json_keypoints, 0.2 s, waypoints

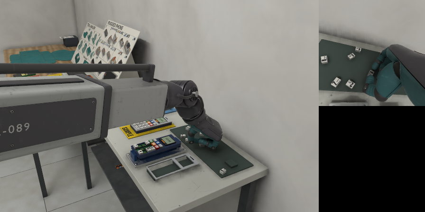R 764 31 11, 5 27 -96, 79 -60 -12, 4, tips 18 31 104, 18 64 105, 6 36 86, -9 31 79, -18 32 70. Base. Camera 176 -379 479, 63 64 -43, 72 -70 1
{"arm": {"points": [757.7, -1.5, 126.5, 754.6, 37.8, 12.6, 773.4, 23.5, 9.6], "thumb": [17.6, 31.3, 104.1], "index": [18.0, 64.0, 105.0], "middle": [6.2, 36.0, 86.4], "ring": [-8.5, 31.0, 78.6], "little": [-18.2, 32.1, 70.4]}, "base": [0.0, 0.0, 0.000]}

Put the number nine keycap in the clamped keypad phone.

{"arm": {"points": [759.0, 0.3, 119.5, 755.1, 40.1, 5.6, 775.4, 24.6, 2.5], "thumb": [17.6, 29.4, 104.2], "index": [17.7, 64.9, 105.0], "middle": [6.1, 35.6, 86.1], "ring": [-8.6, 30.8, 77.2], "little": [-17.7, 32.3, 70.2]}, "base": [-0.2, 0.0, 0.000]}
